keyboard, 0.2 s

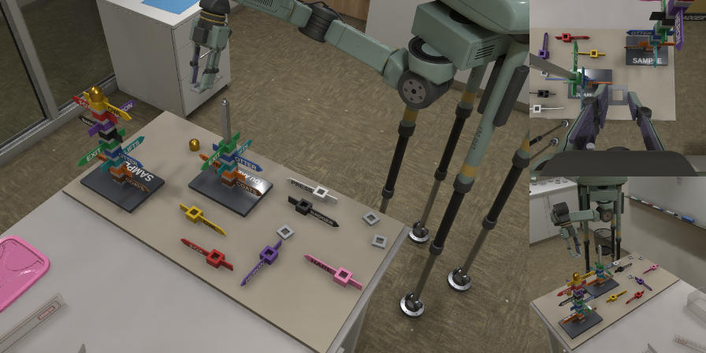R -168 749 1082, -25 90 -36, -83 0 56, 33. Base. Camera 1802, 0 72 70, 100 0 0

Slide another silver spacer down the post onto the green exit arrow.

> d23 r37 s31 x9
